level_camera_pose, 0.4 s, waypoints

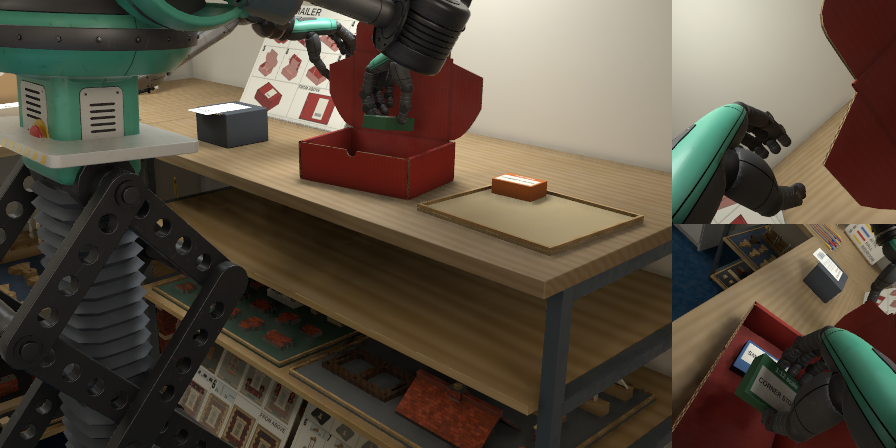R 86 262 1360, 0 100 -1, -78 0 63, 45, tips 15 16 124, 22 76 126, 4 76 126, -13 71 121, -28 71 110. L 10 212 1601, 46 86 21, -79 51 -36, 43, tips 15 -18 125, 21 -76 125, 4 -76 125, -13 -77 122, -28 -79 109. Base. Camera 1205, 0 32 95, 100 1 0
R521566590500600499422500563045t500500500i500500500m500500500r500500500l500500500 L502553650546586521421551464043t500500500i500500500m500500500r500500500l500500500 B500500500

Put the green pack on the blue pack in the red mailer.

R509566601500600500421500561030t501520496i499488498m500492498r500499500
